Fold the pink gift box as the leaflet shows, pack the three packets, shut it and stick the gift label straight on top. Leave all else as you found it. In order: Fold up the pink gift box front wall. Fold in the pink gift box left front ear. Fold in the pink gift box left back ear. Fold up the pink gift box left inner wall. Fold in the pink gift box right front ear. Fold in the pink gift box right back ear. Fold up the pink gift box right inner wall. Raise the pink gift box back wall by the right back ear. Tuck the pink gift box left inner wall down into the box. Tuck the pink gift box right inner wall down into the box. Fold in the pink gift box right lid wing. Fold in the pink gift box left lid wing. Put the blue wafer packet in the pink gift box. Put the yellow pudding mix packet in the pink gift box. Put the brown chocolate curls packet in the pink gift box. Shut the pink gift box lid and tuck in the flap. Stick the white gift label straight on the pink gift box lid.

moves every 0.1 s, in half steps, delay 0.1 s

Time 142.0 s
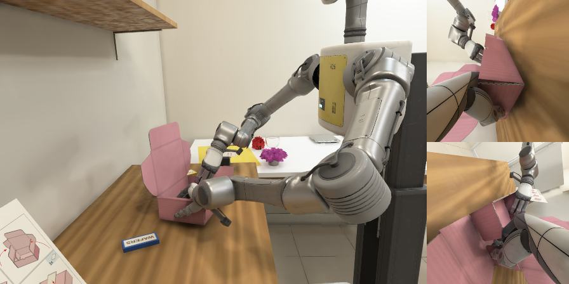C514 R484612525451587506486499401000t517541633i524554634m506553634r489552630e552565623 L467611468427564523481514403005t517460633i525442633m506437634r489433632e558553374

Rt495531485r500497499 L505500506482500504500t504465482m500508496
Rt495531485 L504500504486500503500t504465482
Rt495532485 L502498502t504466483
Rt495532485 L502498500500498500500t504466483i497513495r500507498
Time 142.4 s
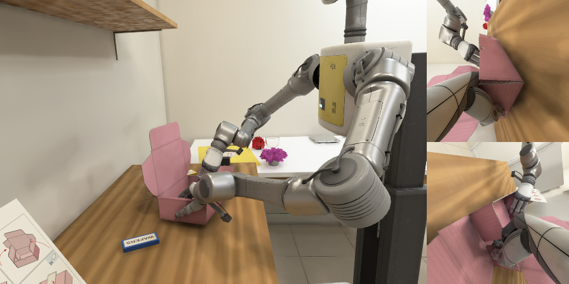C514 R484612525451587506486499401000t517541633i524554634m506553634r489551630e552565623 L468611468426564517481504402004t517459633i525440633m506437634r488435631e559556376

Rt495532485 Lt504466483
Rt495531485 Lt504466482
Rt495531485 L500502502t503470485i498511495m500507497
Rt495532485 L502510502500498504500t502475489i499508497m500505498r500506498
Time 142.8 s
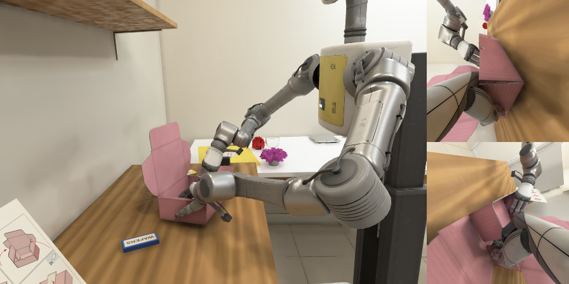C514 R484612525451587506486499401000t517541633i524554634m506553634r489551630e552565623 L468611468426565517481504402004t517459633i524440634m506437634r488434631e559556376

Rt495532485 L502516502499498508500t502480492i499505498m500504499r500505498
Rt495532485 L504520502497500510500t501483494i499503499m500503499
Rt495531485 L504520502497500510500t501485494i499502499m500502499r500504499
Rt495531485 L504522502497498510500t501487495i500501499r501503499
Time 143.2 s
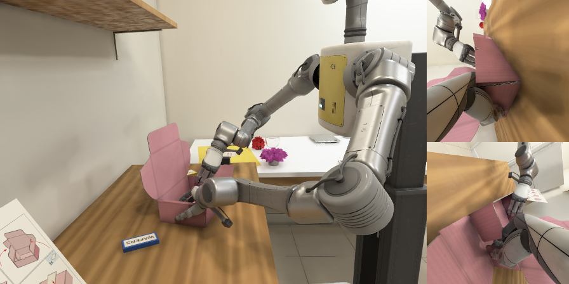C514 R484612525451587506486499401000t517541633i524554634m506553634r489552630e552565623 L468614468422561516481502402005t517459633i524439634m506437634r488436631e561560377

Rt495531485 L504528500499498510500t501488496i500501500m500501500r501502499
Rt495531485 Lt501489497i500503500r500501500
Rt495531485m500495497 Lt501490497m500501500
Rt495531485 L502526500t501490497i500503499
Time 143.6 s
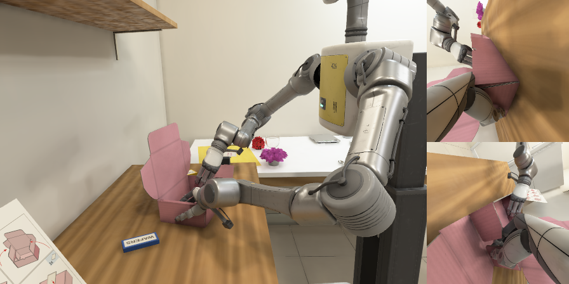C514 R484612525451587506486499401000t517541633i524554634m506553634r489552630e552564623 L468614468421559515481500402006t517460633i524439634m506436634r489436631e562562378

Rt495531485 Lt501490497
Rt495531486 Lt501490497i500502499
Rt495531486 L502524500501498510500t501490497
Rt495531486 Lt501490497
Rt495532486 Lt501491497
Rt495532485 L502520500t501488496i500504499
Rt495532485 L502510500500498504500t501483494i499506498m500503499r500502499
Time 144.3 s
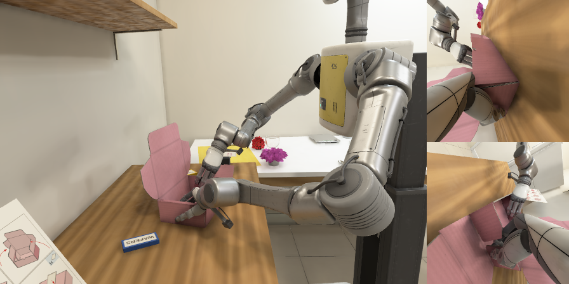C514 R484612525451587506486499401000t517541633i524554634m507553634r489552630e552565623 L468615468421560515481500402007t517460634i524439634m506437634r488436631e562562378

Rt495532485 L500496500500498498500t501487496i499505498m500502499
Rt495531485 L500482502500498496500t500497499i500501499m500501500r500501500
Rt495531485 L500472502501498494500t500499500i500499500m500499500r501500500e490484497
Rt495532485 L500478500507498493500t500492498i500503500m500502500r500501500e491482495
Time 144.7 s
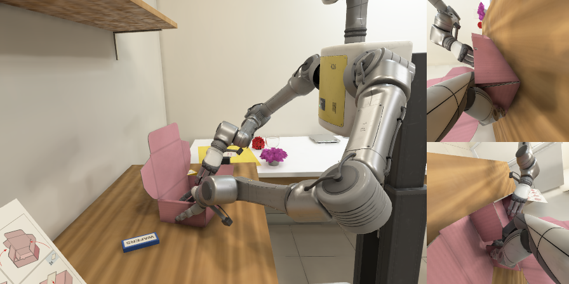C514 R484612524451587506486499401000t517541633i524554634m507553634r489552630e552565623 L468614468424563515481500402006t517460634i524438634m507436634r488435631e560560377

Rt495532485r500498499 L500488500516500495500t502482493i499507498m500504498r500503499e493480493
Rt495532485 L502494498520500496500t504469486i498514494m499508497r500504498e491478491
Rt495532485 L502496498520500498500t505463481i498516492m499509495r500506498
Rt495532485 L502498500512500499500t505463481i498514493m499509496
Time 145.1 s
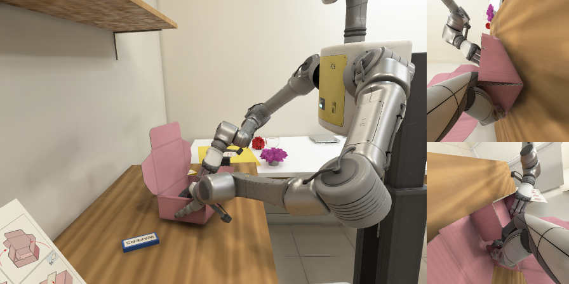C514 R484612525451587506486499401000t517541633i524554634m507553634r489551630e552565623 L467611468426565520482509402006t517460634i524441634m507437635r489434632e559556375

Rt495532485 Lt505463481m500509496
Rt495532485 L504498504490502503500t505463481i497513494r500508497
Rt495532485 L505498506482502506500t505463481
Rt495532485 L504498504488500503500t505463481i498514494
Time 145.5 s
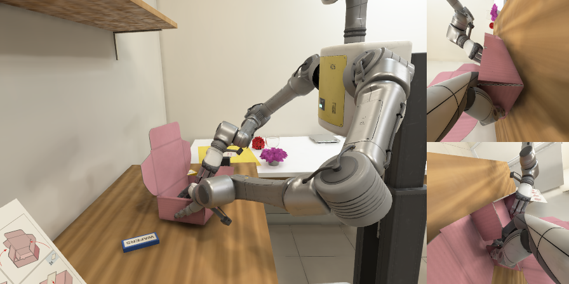C514 R484612524451587506486499401000t517541633i524554634m507553634r489552630e552565623 L467611468427565520482510402005t517460634i524442633m507437634r489433632e559555375

Rt495532485 Lt505464481r500506498
Rt495532485 L502500502t505464481m499509496
Rt495532485 Lt505464481
Rt495532485 L502502502500500502500t504468484i498513494m499508496
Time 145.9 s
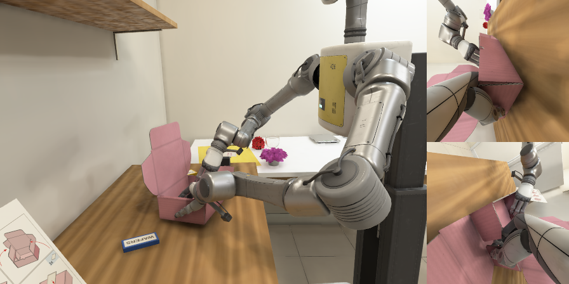C514 R484612525451587506486499401000t517541633i524554634m507553634r489552630e552565623 L468611468426565517482504402004t517459634i525441634m507437634r489434631e559557376

Rt495532485 L502510502499500506500t503473488i498509496m500506497r500504498
Rt495532485 L502518502499500508500t503478491i498507497m500505498r500504499
Rt495532485 L504522502499500510500t502481493i498505499m500504499r500503499
Rt495532485 L504522502497498512500t502483494i499505499m500503499r500502499
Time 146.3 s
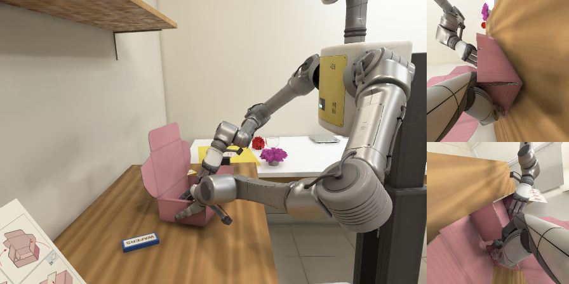C514 R484612524451587506486499401000t517541633i524554634m507554634r489552630e552565623 L467613468424563517481503402005t517459634i524440634m506437634r489435631e561559376

Rt495531485 L504524504497498512500t502485495i500504499
Rt495532485 L504530502497498510500t502486495m500502499r500501500
Rt495532485 L504532502t501487496r500500501
Rt495532485 L504532502499498508500t501488496
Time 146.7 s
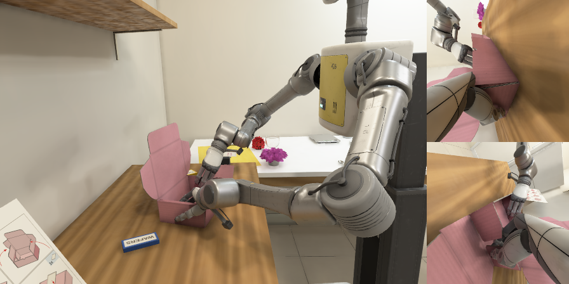C514 R484612525451587506486499401000t517541633i524554634m507554634r489552631e552564623 L467615468421559516481500402006t517460634i524440635m506437634r489436630e562562378

Rt495532485 Lt501489496r500501500
Rt495532485 Lt501489496i499503498r500502499
Rt495532485 Lt501489497i499503499
Rt495532485 Lt501489497
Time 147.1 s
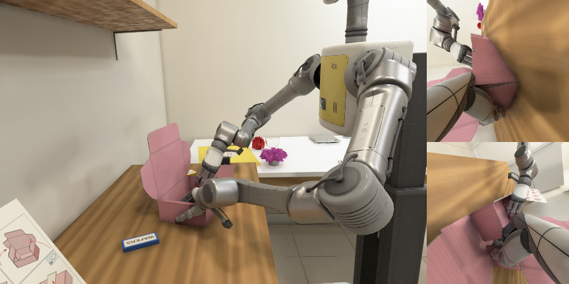C514 R484612525451587506486499401000t517541633i524554634m507554634r489552631e552565623 L468615468422561516480500402006t517460634i524439634m506437634r489436631e561561378

Rt495532485 L502524502t501492498i500502500m500501500r500501500
Rt495532485 L500510502501504510500t500498499i500501499r500501500
Rt495532485 L498494500503510506500t500500499m500501500r500500501
Rt495531485 L490484503506510501500i500500499m500499500r500499500
Rt495531485 L482476504508508497500t500499500i500499500r500498500
